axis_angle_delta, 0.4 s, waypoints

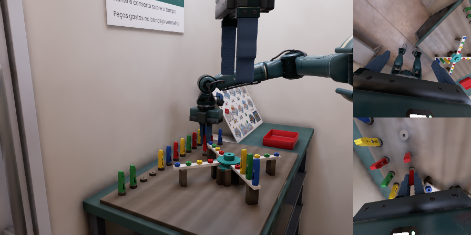R 403 -541 69, 0 0 -100, -87 49 0, 11. L 416 34 362, 0 0 -100, 0 -100 0, 110. Base. Camera 492 433 387, 2 -97 -23, -100 -1 -1

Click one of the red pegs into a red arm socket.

right position: -1.0 4.3 6.6; rotation: -0.01 0.01 1.00 6.9; gripper: 0.0
left position: 0.0 0.0 0.0
base: 0.0 0.0 0.0
